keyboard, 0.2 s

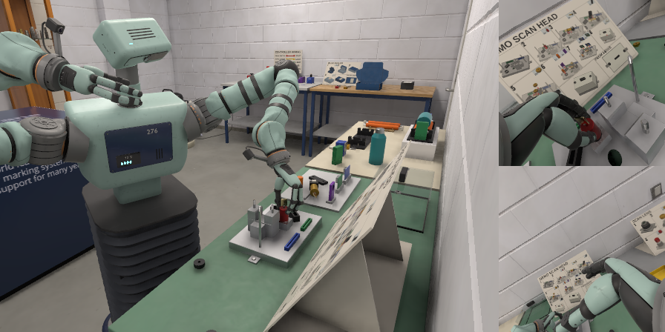R -224 70 599, 80 30 51, 49 16 -86, 81, tips 13 -10 103, 18 89 104, 3 90 105. L 85 395 724, -16 97 -19, -76 0 66, 18, tips 12 -22 105, 20 -53 106, 5 -52 105. Base. Camera 469, -1 36 93, 100 2 0

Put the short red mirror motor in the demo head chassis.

L> d1 f1 w1 x15
